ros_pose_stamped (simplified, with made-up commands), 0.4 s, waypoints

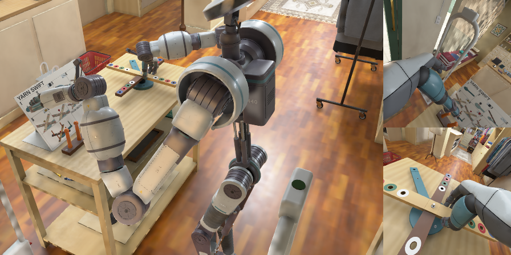R 717 -441 80, 18 1 -98, 3 -100 0, 34, tips 21 30 153, 30 84 155, 6 85 154. L 619 341 383, 70 -44 -57, -47 -87 10, 119, tips 21 14 152, 30 -130 154, 6 -130 154. Base. Camera -439 1159 1182, 38 -70 -61, -88 -48 1
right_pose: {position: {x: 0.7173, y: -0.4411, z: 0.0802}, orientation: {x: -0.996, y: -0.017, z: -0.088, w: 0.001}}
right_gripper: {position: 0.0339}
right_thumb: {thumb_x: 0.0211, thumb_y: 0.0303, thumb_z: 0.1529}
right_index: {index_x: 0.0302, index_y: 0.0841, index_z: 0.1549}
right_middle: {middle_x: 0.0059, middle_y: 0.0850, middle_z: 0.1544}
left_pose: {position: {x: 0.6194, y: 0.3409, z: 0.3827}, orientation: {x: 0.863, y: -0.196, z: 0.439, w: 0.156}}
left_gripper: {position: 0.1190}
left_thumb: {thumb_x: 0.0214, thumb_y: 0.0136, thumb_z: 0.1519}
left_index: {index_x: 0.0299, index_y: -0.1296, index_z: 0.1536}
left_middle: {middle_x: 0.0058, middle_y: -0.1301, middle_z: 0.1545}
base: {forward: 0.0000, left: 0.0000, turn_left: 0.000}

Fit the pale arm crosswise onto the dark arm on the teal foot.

right_pose: {position: {x: 0.7176, y: -0.4424, z: 0.0773}, orientation: {x: -0.996, y: -0.017, z: -0.089, w: 0.001}}
right_gripper: {position: 0.0193}
right_thumb: {thumb_x: 0.0241, thumb_y: 0.0603, thumb_z: 0.1439}
right_index: {index_x: 0.0294, index_y: 0.0651, index_z: 0.1489}
right_middle: {middle_x: 0.0061, middle_y: 0.0750, middle_z: 0.1513}
left_pose: {position: {x: 0.6193, y: 0.3408, z: 0.3826}, orientation: {x: 0.863, y: -0.196, z: 0.439, w: 0.156}}
left_thumb: {thumb_x: 0.0213, thumb_y: 0.0135, thumb_z: 0.1519}
